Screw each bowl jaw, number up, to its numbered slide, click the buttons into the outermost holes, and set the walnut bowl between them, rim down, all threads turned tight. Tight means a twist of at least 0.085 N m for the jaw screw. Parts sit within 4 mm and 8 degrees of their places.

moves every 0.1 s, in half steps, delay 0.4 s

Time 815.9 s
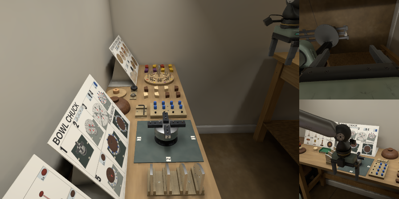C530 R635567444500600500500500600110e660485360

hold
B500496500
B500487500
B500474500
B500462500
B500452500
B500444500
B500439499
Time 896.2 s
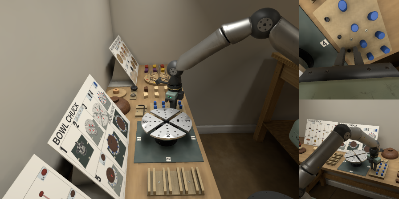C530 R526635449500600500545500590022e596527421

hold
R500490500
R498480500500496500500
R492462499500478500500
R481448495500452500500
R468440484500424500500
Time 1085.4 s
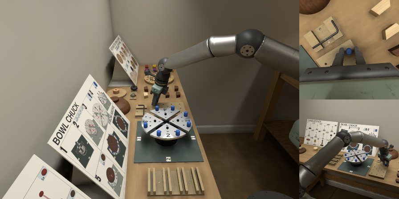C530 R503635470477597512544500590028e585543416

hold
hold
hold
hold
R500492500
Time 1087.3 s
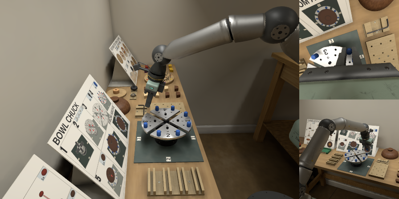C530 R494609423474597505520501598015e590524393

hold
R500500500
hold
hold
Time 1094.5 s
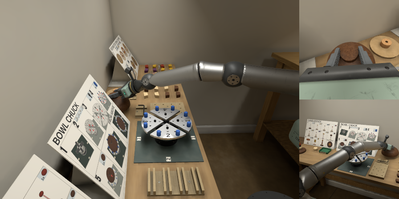C530 R447615469415543531534500594049e579569418

R586414458
R590426448502498498500
R589436440502496498500
R589448430500494498500
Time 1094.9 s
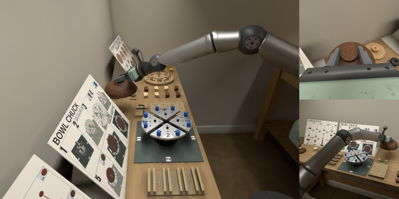C530 R459591465415543531534499594049e589536417

R589458420498492498500
R584474409498490500500
R578488400498488500500
R568510396498488500500e559464486
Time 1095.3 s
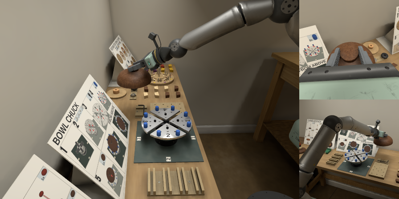C530 R479574454415543530532496595049e607511412

R561530393496486501500e542476493
R549554401496486501500e515492496
R536574409496488499500e489506504
R522588433498492500500
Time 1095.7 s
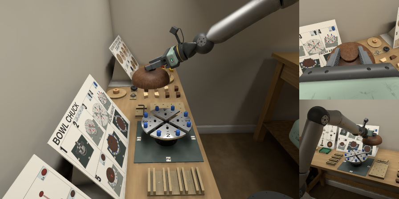C530 R498568434413544523524497597049e626496406

R511586459498494500500
R506566479
R503540494
R502518498
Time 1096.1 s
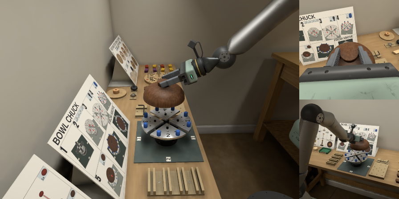C530 R510579412411544514515499599049e630494405

R500506500
hold
hold
hold
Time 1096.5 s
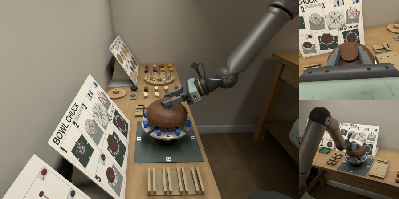C530 R511593406411544511512500599049e622499409

R500504500
R500510500502500502500
R500514498
R500516498
R500518500
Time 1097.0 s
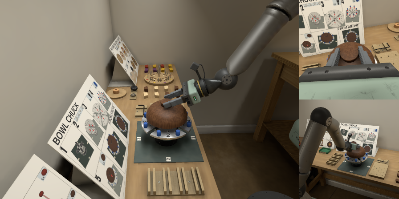C530 R511594406411544511512500599049e621499409

R500516502
R502512500
R502510500
R500508500
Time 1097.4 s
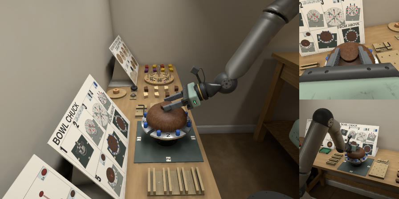C530 R511598406410543511512499599049e619501410

R500506500
hold
hold
R500502500500500498521
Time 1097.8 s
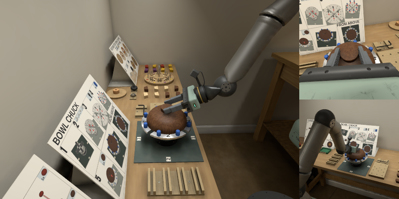C530 R512600406410543511512499599049e617502411

R502500500500500498540
R514490498500500500540
R531480497500500500521
R552460493
R569442489
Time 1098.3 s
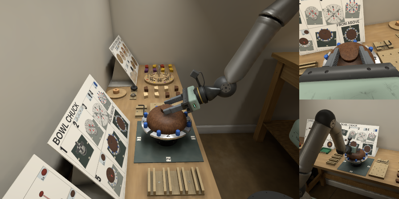C530 R512601406411543511512499599068e617503412

R571436490
R558442492
R539458495
R523474498
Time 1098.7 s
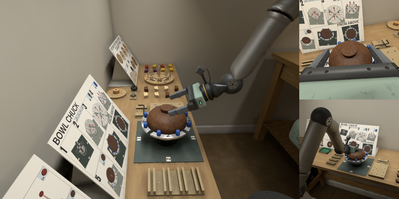C530 R518596405411543511512499599110e624498409

R510488500
hold
hold
hold
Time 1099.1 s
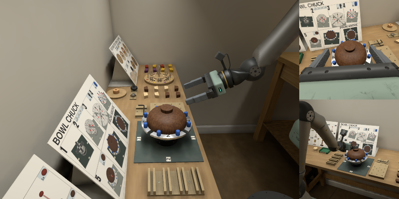C530 R531583403411543511512499599110e641488399

hold
hold
hold
hold
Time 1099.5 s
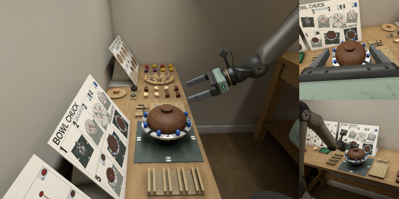C530 R533582403411543511512499599110e644487398

hold
hold
hold
hold
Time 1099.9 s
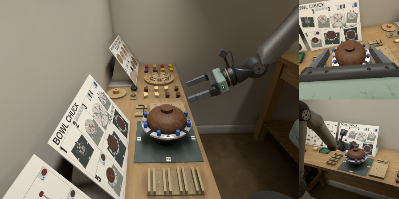C530 R533582403411543511512499599110e644487398

hold
hold
hold
hold
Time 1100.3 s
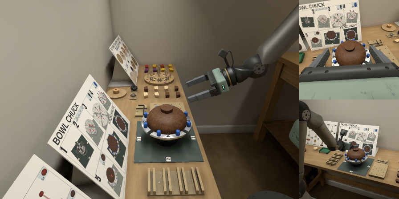C530 R533582403411543511512499599110e644487398

done
